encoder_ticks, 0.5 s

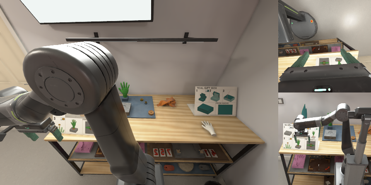R joints -85 20 82 0 77 85, 163 437 308, 0 0 -100, 0 100 0, 110. Torso joints 509. Base. Camera -79 3 722, 84 2 -54, 2 -100 0
1078,2281,2984,2048,2928,3018,110,509,0,0,2048

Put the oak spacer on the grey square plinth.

1078,2280,2984,2048,2928,3018,110,509,35,-18,2059
